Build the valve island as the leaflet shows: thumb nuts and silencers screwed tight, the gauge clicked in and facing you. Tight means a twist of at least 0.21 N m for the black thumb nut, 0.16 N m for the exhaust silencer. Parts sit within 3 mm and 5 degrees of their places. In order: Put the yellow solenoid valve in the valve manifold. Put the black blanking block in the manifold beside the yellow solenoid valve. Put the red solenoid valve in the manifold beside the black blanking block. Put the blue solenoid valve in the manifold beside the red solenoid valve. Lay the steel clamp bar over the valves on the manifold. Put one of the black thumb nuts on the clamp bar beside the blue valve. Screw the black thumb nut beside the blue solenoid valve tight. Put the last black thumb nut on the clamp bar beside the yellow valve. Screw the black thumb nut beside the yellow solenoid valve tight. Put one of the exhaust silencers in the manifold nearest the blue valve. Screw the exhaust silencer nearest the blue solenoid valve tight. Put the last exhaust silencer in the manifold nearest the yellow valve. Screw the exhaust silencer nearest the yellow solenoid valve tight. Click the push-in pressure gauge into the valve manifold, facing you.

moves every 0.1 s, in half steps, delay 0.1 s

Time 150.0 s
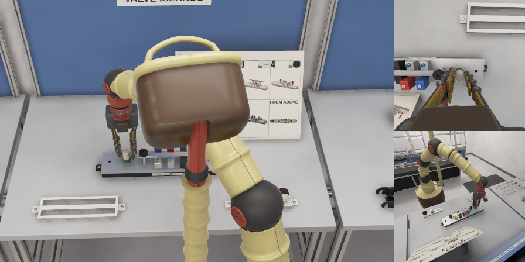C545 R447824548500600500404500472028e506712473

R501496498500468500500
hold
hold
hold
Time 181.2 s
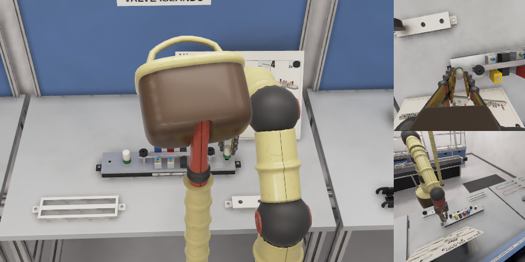C545 R527822553500600500400500508021e541699463

R503510497
R501508498
R501506498
R503496497
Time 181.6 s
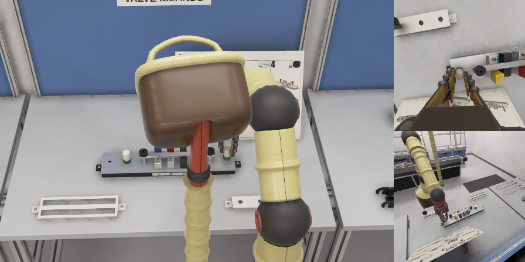C545 R527824553500600500400500508021e541700464

hold
hold
hold
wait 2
R504498498500546500500
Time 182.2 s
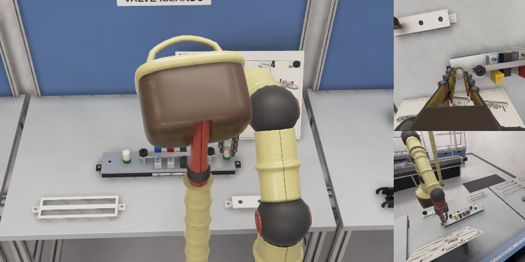C545 R527824553500600500400500508021e541700464

R504500498500594500500
R504500498500616500500
R504500498500616500500
R504500498499618502500
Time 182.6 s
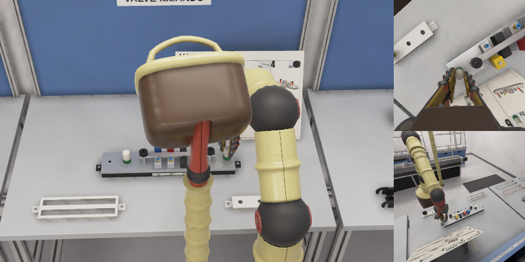C545 R527824553500600501424500565021e541700464

R503500497499618502500
R503500497500618500500
R503500497500618500500
R503500497500618500500
